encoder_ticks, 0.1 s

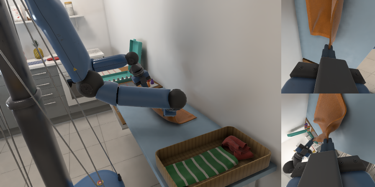R joints 21 8 71 53 -91 -3, 485 -179 102, 16 79 -59, -30 -53 -79, 3. L joints -25 2 94 -7 -80 -65, 486 60 106, 30 0 -95, -95 0 -30, 3. Torso joints 838. Base. Camera 144 -899 540, 27 88 -40, 93 -34 -11
2285,2142,2859,2651,1010,2015,3,1767,2076,3116,1963,1133,1309,3,838,0,0,2048

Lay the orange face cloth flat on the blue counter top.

2290,2111,2850,2607,1011,1900,0,1732,2009,3120,1938,1220,1358,0,838,0,0,2048
